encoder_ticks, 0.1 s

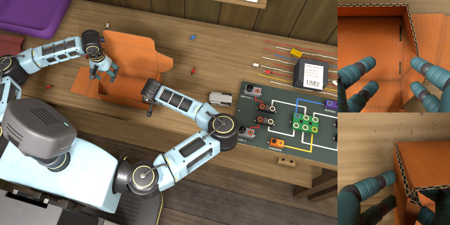R joints 90 49 -104 119 -114 66 166, 465 -131 34, 31 10 -95, -3 99 10, 3, tips 18 -3 128, 19 16 129, -19 17 129, -19 -2 128. L joints 81 30 -80 92 -96 95 152, 489 91 97, -1 -2 -100, 0 100 -2, 42, tips 19 28 131, 19 -30 131, -19 -28 131, -19 31 131. Torso joints 614. Base. Camera -65 -378 1181, 38 14 -91, 26 -96 -4
3067,2601,860,3399,752,2804,3932,3,18,-3,128,19,16,129,-19,17,129,-19,-2,128,2975,2386,1139,3098,950,3131,3773,42,19,28,131,19,-30,131,-19,-28,131,-19,31,131,614,0,0,2048

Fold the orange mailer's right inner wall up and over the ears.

3065,2599,859,3396,751,2803,3932,0,18,14,118,19,-8,117,-19,-11,114,-19,25,108,2984,2316,1174,3019,974,3103,3767,37,19,26,131,19,-27,130,-19,-24,130,-19,27,130,614,0,0,2048
